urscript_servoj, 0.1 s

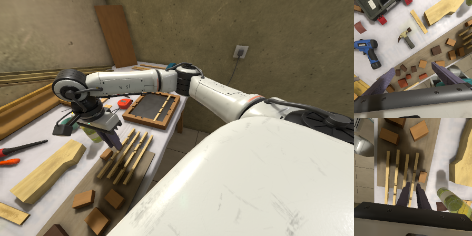R joints 81 22 -78 91 -98 99 -48, 472 -76 57, 0 -1 -100, 90 43 -1, 22. L joints 117 74 -84 120 113 -112 51, 330 330 226, 0 0 -100, 0 -100 0, 128. Torso joints 359. Base. Camera 125 -59 460, 48 -51 -71, -73 -68 0
servoj([1.4162, 0.3896, -1.3576, 1.5958, -1.7124, 1.7352, -0.8337]) # right
rq_move(211) # right
servoj([2.0345, 1.2877, -1.4726, 2.0974, 1.9764, -1.9588, 0.8954]) # left
rq_move(0) # left
set_torso([0.359])
set_base([0.000, 0.000, 0.0000])

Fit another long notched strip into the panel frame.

servoj([1.4108, 0.3937, -1.3587, 1.5990, -1.7164, 1.7276, -0.8356]) # right
servoj([2.0343, 1.2887, -1.4726, 2.0975, 1.9765, -1.9584, 0.8947]) # left
